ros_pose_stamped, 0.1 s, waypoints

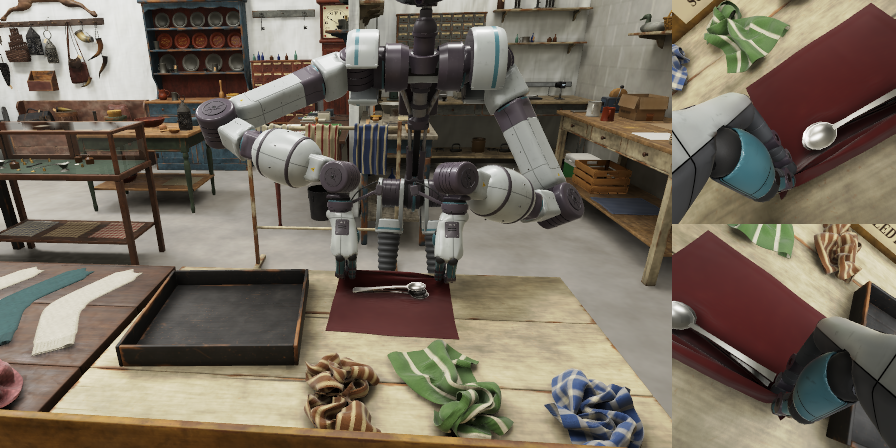R 512 -199 856, -36 0 -93, 93 0 -36, 0, tips 22 47 155, 31 65 156, 5 60 154. L 513 43 856, -35 0 -94, -94 0 35, 0, tips 21 -50 153, 29 -62 155, 6 -60 154. Base. Camera 1575 -107 1402, -93 -11 -36, -11 99 -2
right_pose: {position: {x: 0.5125, y: -0.1992, z: 0.8560}, orientation: {x: -0.694, y: -0.696, z: 0.130, w: 0.130}}
right_gripper: {position: 0.0000}
right_thumb: {thumb_x: 0.0218, thumb_y: 0.0473, thumb_z: 0.1546}
right_index: {index_x: 0.0309, index_y: 0.0648, index_z: 0.1556}
right_middle: {middle_x: 0.0052, middle_y: 0.0597, middle_z: 0.1541}
left_pose: {position: {x: 0.5128, y: 0.0431, z: 0.8562}, orientation: {x: 0.696, y: -0.695, z: -0.128, w: 0.125}}
left_gripper: {position: 0.0000}
left_thumb: {thumb_x: 0.0213, thumb_y: -0.0498, thumb_z: 0.1532}
left_index: {index_x: 0.0294, index_y: -0.0621, index_z: 0.1547}
left_middle: {middle_x: 0.0062, middle_y: -0.0602, middle_z: 0.1545}
base: {forward: 0.0000, left: 0.0000, turn_left: 0.000}

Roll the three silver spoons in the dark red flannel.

right_pose: {position: {x: 0.5119, y: -0.1993, z: 0.8562}, orientation: {x: -0.694, y: -0.696, z: 0.132, w: 0.132}}
right_gripper: {position: 0.0005}
right_thumb: {thumb_x: 0.0234, thumb_y: 0.0667, thumb_z: 0.1484}
right_index: {index_x: 0.0295, index_y: 0.0522, index_z: 0.1512}
right_middle: {middle_x: 0.0059, middle_y: 0.0560, middle_z: 0.1521}
left_pose: {position: {x: 0.5127, y: 0.0432, z: 0.8566}, orientation: {x: 0.696, y: -0.695, z: -0.130, w: 0.127}}
left_thumb: {thumb_x: 0.0226, thumb_y: -0.0643, thumb_z: 0.1485}
left_index: {index_x: 0.0288, index_y: -0.0513, index_z: 0.1508}
left_middle: {middle_x: 0.0066, middle_y: -0.0559, middle_z: 0.1520}
base: {forward: 0.0000, left: -0.0005, turn_left: 0.000}
